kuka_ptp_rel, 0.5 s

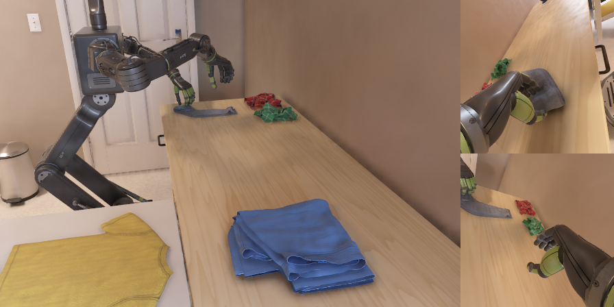R joints 84 71 -72 112 97 -55 -6, 476 -231 1031, 12 13 -98, 69 71 17, 43, tips 15 18 124, 21 76 125, 4 76 125, -12 76 122, -28 78 109. L joints 29 77 -55 125 78 -33 -16, 359 217 821, 6 -10 -99, -56 82 -12, 44, tips 15 -18 124, 21 -76 126, 4 -76 125, -12 -77 122, -28 -78 109. Torso joints 393. Base. Camera 227 -1776 1423, 17 90 -41, 98 -19 -2

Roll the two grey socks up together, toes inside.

L: PTP_REL {A1 -2.38, A2 2.21, A3 -1.12, A4 -0.90, A5 2.68, A6 3.83, A7 -4.56}
L: GRIP(43.7)
